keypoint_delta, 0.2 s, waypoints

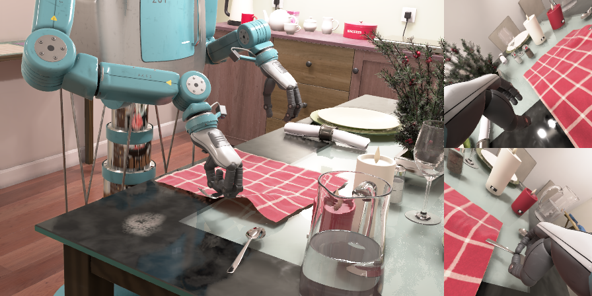R 29 450 1086, 0 100 0, 62 0 -78, 0, tips 18 35 106, 19 54 108, 7 44 66. L 171 371 1478, 0 100 0, -82 0 58, 38, tips 15 -21 124, 21 -73 125, 4 -73 125. Base. Camera 490, 2 30 95, 100 -6 0

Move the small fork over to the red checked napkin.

R501486528497500503503500497t500503499i501497498m500501500 L500500500504500498496500503t501500500i500501501m500500500 B500500500
